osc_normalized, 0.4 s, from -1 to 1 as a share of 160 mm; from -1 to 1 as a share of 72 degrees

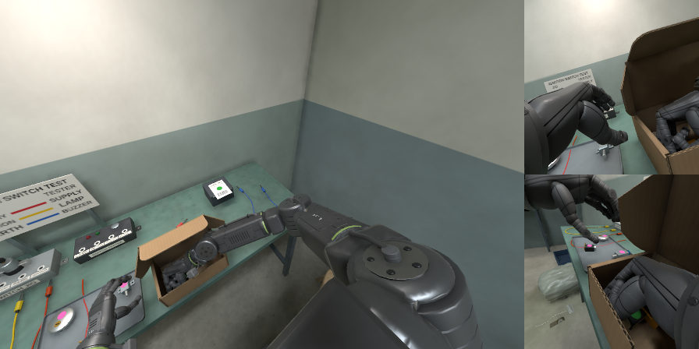R 452 59 856, -32 48 -81, 77 64 7, 0, tips 18 37 67, 15 40 105, 5 37 62, -9 34 56, -19 33 50. L 479 130 943, 55 -48 -68, -80 -9 -59, 48, tips 12 -9 105, 18 -70 105, 3 -70 105, -11 -70 102, -23 -71 92. Base. Camera 120 -53 1503, 61 -47 -64, -61 -79 0

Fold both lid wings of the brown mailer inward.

[0.012, 0.016, -0.006, 0.000, 0.001, -0.010, 1.00, 0.000, 0.000, 0.000, 0.000, 0.000, 0.000, 0.000, 0.000, 0.000, 0.000, 0.000, 0.000, 0.000, 0.000, 0.000, 0.000, 0.000, 0.000, 0.000, 0.000, 0.000, -0.20, 0.000, 0.000, 0.000, 0.000, 0.000, 0.000, 0.000, 0.000, 0.000, 0.000, 0.000, 0.000, 0.000, 0.000, 0.000, 0.000, 0.000, 0.000]
